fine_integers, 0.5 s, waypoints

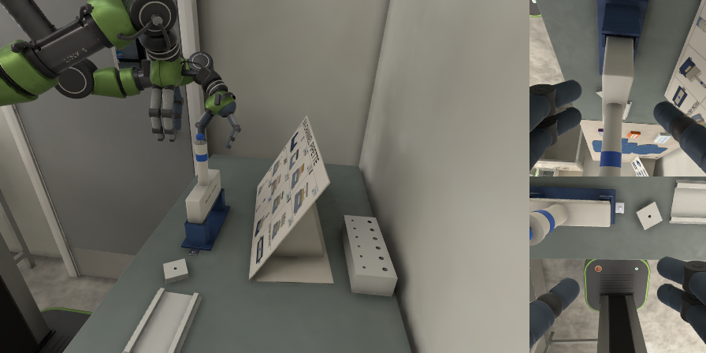R 585 71 320, -3 -6 -100, 12 -99 6, 59, tips 0 -39 146, 12 38 146, -12 38 146. L 612 285 205, 1 -57 -82, 100 -1 1, 55, tips 0 37 145, 12 -36 147, -12 -36 147. Base. Camera 862 -497 533, -12 87 -47, 99 14 2
58464,7090,32045,30736,1911,-488,5938,0,-3857,14569,1152,3786,14638,-1152,3795,14650,61178,28500,20541,18791,18607,-5808,5520,0,3671,14539,1151,-3564,14706,-1152,-3555,14666,0,0,0

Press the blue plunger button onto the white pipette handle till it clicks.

58153,6055,31997,30830,1801,-563,6024,0,-3884,14571,1152,3766,14631,-1151,3852,14657,61176,28629,20495,18799,18752,-5676,5555,0,3752,14538,1152,-3599,14710,-1152,-3589,14670,57,-1,0
